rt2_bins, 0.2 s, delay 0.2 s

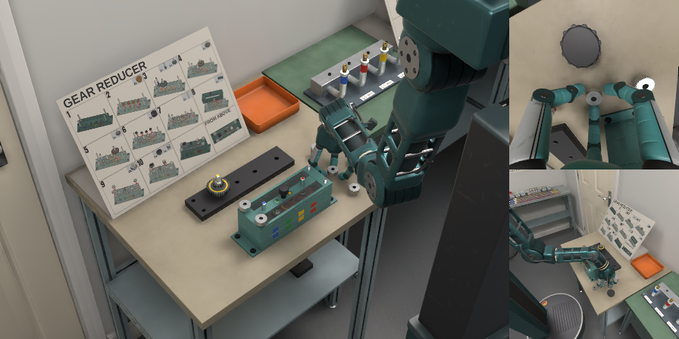R 453 -128 15, 0 0 -100, -75 67 0, 34, tips 0 -25 152, 22 13 152, -22 13 152. Base. Camera -499 666 1243, 61 -36 -71, -53 -85 -1

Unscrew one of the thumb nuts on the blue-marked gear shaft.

0 128 128 130 128 128 128 193 128 128 128 128 128 128 128 128 128 128 128 128
